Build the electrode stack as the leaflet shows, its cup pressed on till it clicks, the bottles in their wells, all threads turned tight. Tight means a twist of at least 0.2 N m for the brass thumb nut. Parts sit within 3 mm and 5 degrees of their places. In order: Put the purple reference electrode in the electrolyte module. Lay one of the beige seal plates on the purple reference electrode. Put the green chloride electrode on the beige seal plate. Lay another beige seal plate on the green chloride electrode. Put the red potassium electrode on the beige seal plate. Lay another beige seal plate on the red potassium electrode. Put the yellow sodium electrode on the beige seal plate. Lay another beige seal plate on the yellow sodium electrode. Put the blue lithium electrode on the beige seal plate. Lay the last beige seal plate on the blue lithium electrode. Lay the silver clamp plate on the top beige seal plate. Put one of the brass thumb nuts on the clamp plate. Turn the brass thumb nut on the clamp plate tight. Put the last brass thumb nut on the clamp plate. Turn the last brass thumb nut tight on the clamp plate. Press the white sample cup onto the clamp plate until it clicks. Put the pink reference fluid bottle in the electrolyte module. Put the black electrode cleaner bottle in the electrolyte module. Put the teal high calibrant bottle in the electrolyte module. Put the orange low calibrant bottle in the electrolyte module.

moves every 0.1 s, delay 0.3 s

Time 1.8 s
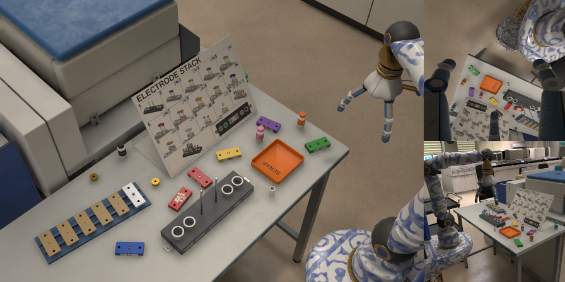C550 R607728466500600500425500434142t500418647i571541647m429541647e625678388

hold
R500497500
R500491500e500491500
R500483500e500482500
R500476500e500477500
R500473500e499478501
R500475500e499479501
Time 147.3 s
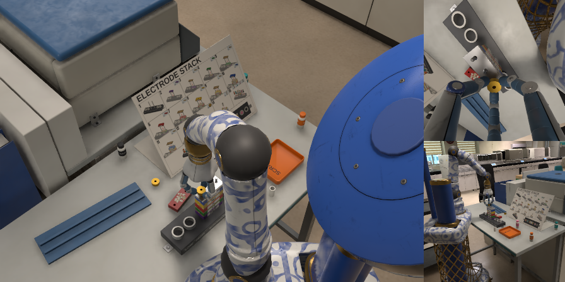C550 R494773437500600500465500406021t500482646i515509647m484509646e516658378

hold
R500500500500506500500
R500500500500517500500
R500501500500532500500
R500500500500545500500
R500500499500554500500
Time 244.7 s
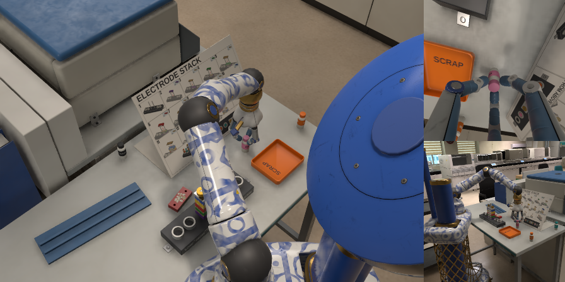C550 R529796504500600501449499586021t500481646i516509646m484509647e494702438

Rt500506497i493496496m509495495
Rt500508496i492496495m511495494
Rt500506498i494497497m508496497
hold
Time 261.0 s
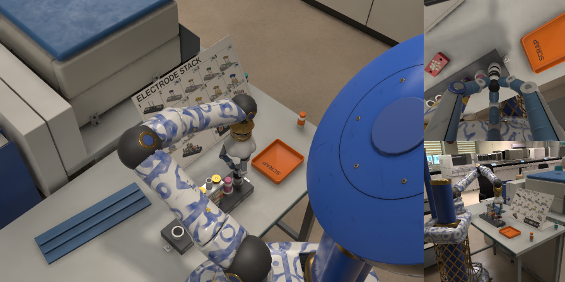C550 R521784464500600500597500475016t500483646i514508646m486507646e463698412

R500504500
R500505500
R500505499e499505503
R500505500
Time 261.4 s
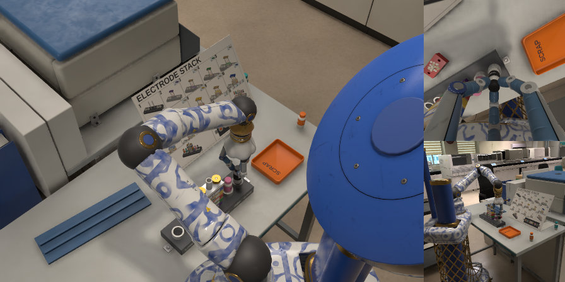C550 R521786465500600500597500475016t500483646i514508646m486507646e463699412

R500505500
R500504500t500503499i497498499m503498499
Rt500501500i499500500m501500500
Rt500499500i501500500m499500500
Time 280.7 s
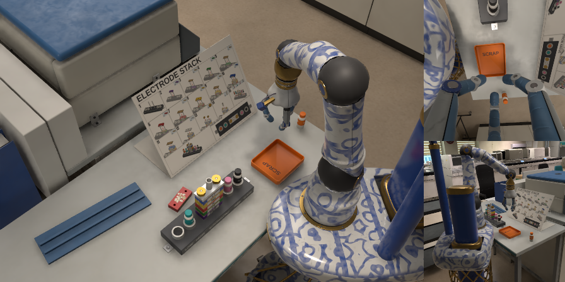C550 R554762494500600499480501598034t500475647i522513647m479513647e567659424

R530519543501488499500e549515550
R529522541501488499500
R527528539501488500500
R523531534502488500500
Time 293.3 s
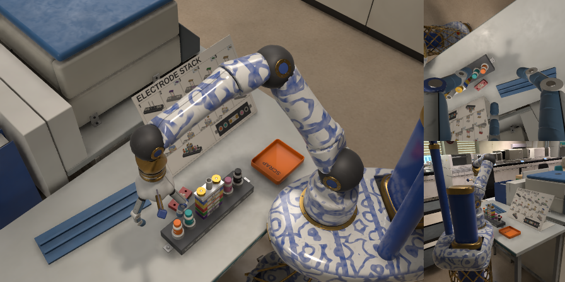C550 R469749406500600500403500526089t500447647i545526647m455526647e536676452

hold
hold
hold
hold
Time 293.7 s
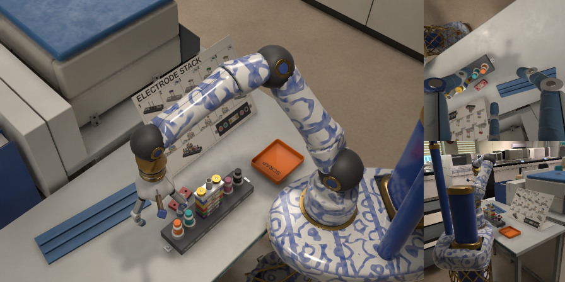C550 R469749406500600500403500526089t500447647i545526647m455526647e536676452

done
